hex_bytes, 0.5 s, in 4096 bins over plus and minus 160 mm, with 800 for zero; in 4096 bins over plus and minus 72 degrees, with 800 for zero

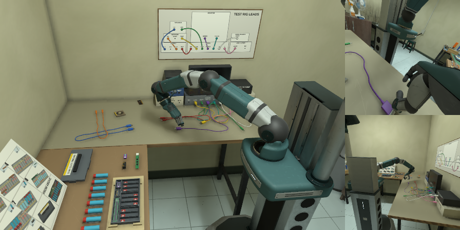R 59 753 1172, 34 93 12, 40 -3 -92, 16, tips 17 25 106, 17 69 108, 6 44 74. Base. Camera 1633, 1 51 86, 100 -2 0

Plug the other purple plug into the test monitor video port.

7B4676AEC7DE7FA846D3C800800800800800800800800800800800800
